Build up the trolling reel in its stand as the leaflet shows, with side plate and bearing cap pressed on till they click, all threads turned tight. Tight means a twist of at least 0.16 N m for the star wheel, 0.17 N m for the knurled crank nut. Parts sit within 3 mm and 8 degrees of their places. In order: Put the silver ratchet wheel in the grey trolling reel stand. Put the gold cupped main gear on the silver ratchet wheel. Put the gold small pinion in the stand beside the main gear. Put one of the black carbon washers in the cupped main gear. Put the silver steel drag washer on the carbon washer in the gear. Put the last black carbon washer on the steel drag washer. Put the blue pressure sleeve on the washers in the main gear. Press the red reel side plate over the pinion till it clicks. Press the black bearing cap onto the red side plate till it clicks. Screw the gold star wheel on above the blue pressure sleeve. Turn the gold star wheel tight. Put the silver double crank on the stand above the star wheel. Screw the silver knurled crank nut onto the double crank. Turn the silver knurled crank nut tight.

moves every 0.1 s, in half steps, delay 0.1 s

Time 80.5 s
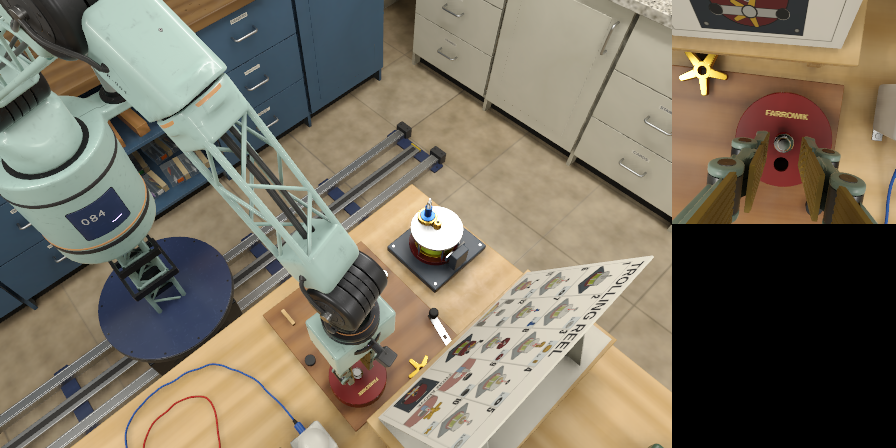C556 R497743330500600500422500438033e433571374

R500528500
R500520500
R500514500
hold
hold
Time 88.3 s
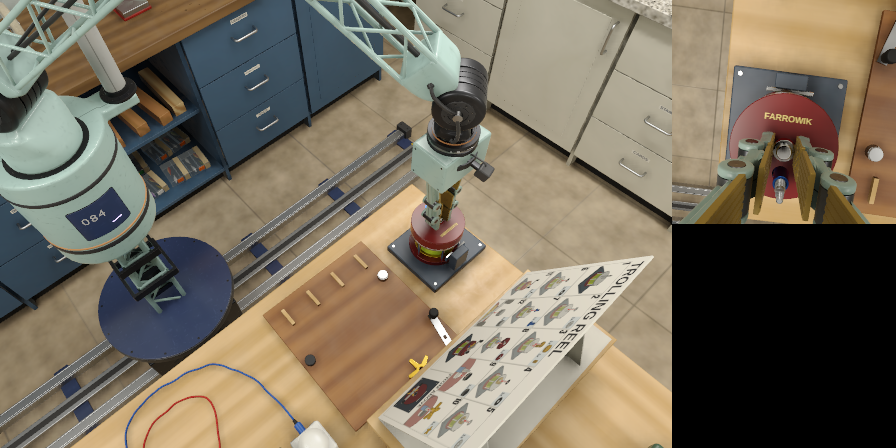C556 R543729406500600500423500436021e454570424

hold
hold
hold
R500502500
hold
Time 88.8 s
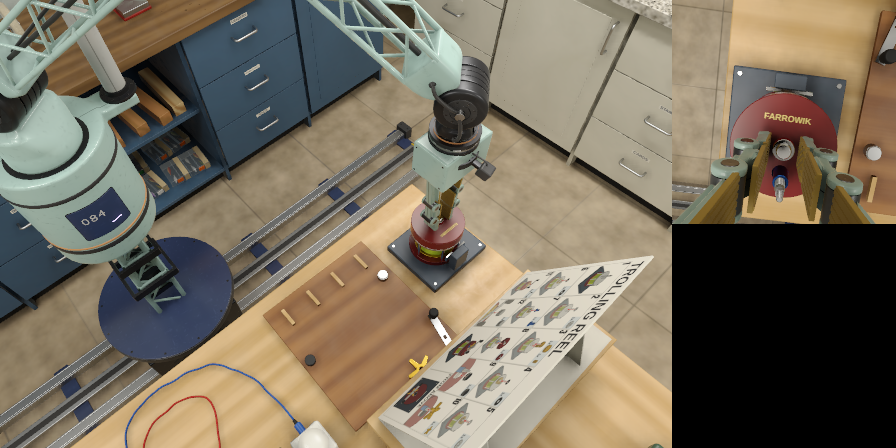C556 R543728406499600500423499436030e454570424

hold
R500480500
R498458500
R494446496
R487452487
R466464468
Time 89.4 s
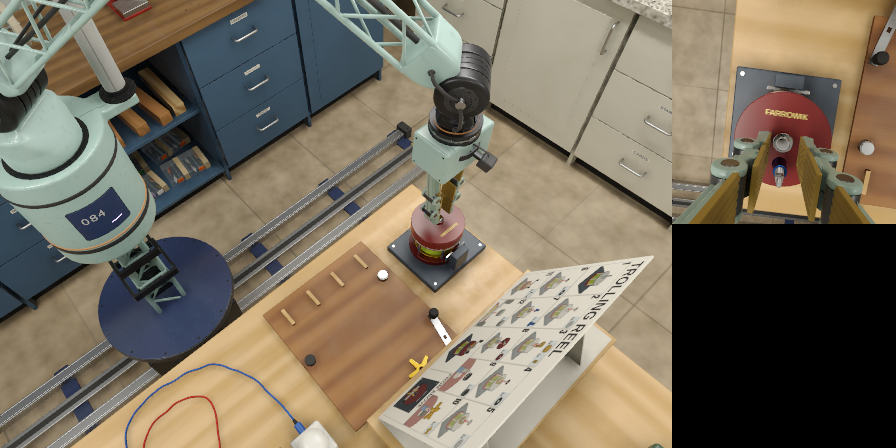C556 R543721406499600500423500436030e451566424

R445472449
R428486434
R424498429502500500504
R420506427
R420508427
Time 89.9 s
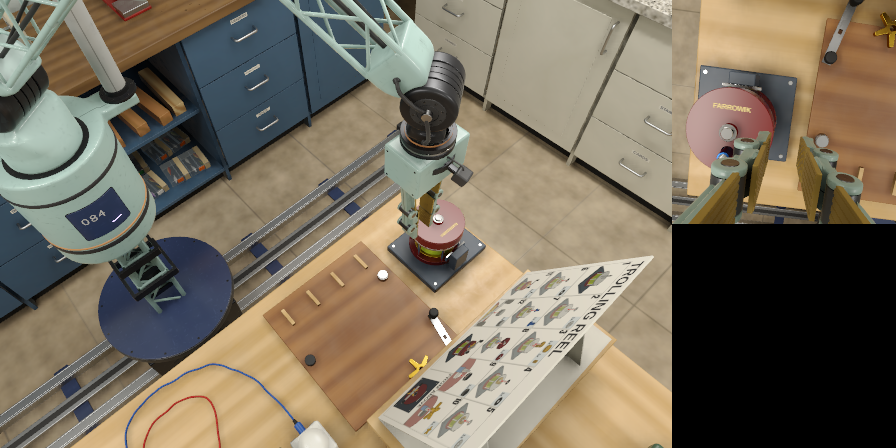C556 R528715392500600501423501436030e441556416

R420514427
R420516427
R418518427
R420522429
R422526429
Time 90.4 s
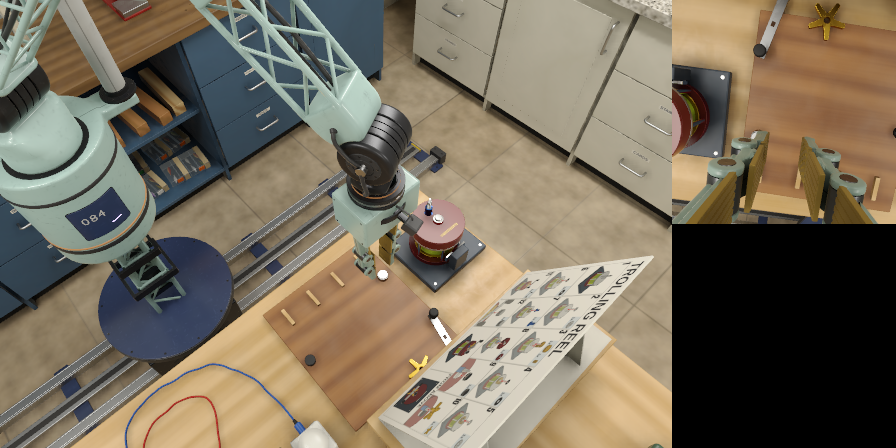C556 R505720370501600502423502436034e429550401

R424528429
R424532429
R424534431496500502500
R428542434
R429550438
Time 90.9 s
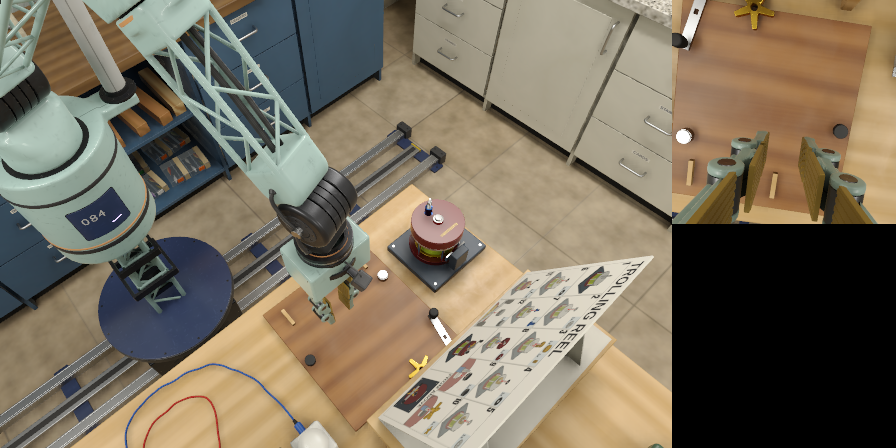C556 R485728351501600501423501436034e422551387

R441560446
R454564459
R473558476
R489548489
R496532498
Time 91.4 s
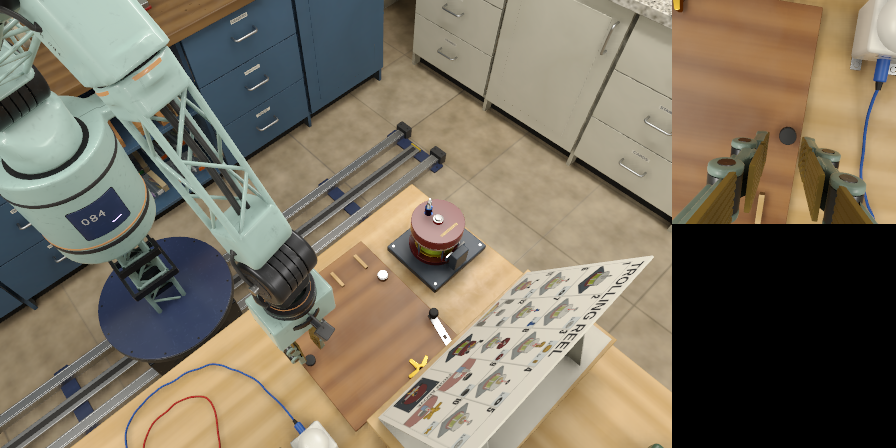C556 R473742339500600501423501436034e423558376

R500522500
R500512500
hold
hold
hold
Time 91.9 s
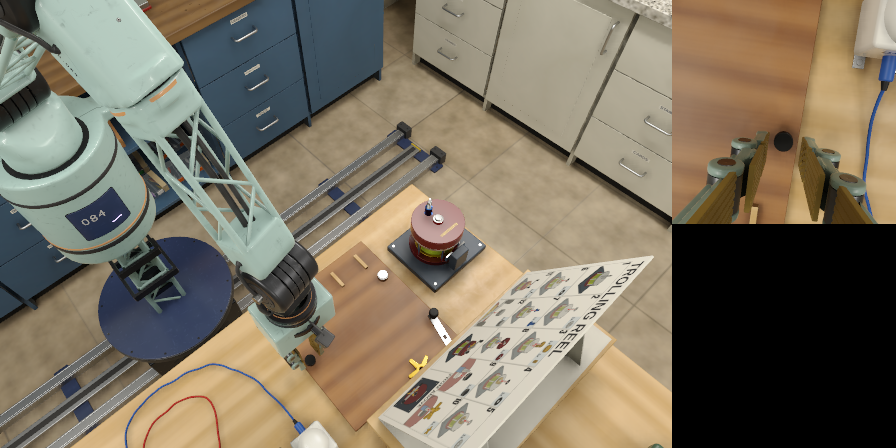C556 R472748339500600500423500436034e425561374

R500514500
R500526500
R502532500
R500528502
R500520502
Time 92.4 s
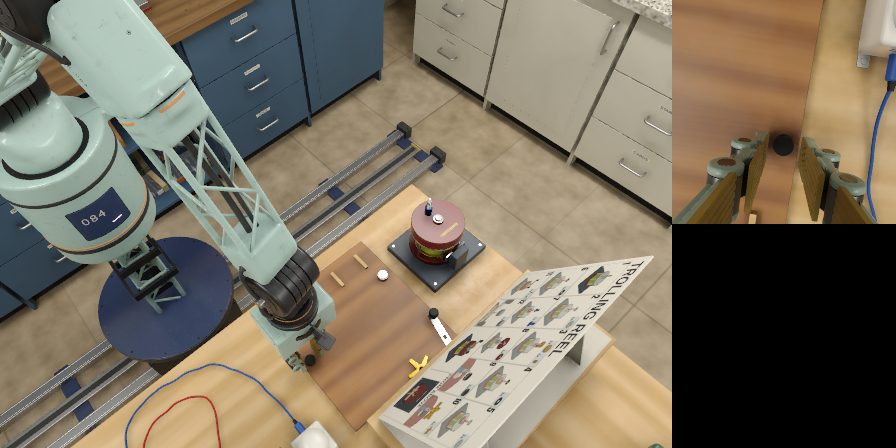C556 R472753339500600500423500436034e428565373

R500512500
R500506500
hold
hold
R500500500500500500466
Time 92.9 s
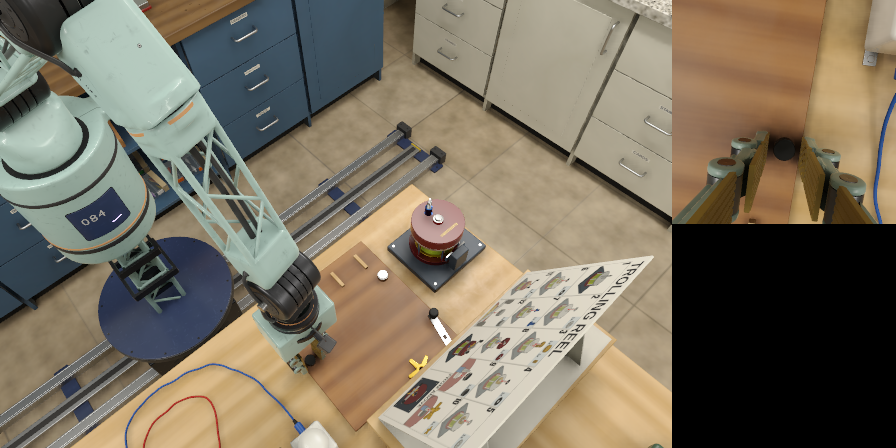C556 R472755339500600500423500436034e429566372

hold
hold
hold
hold
hold
hold
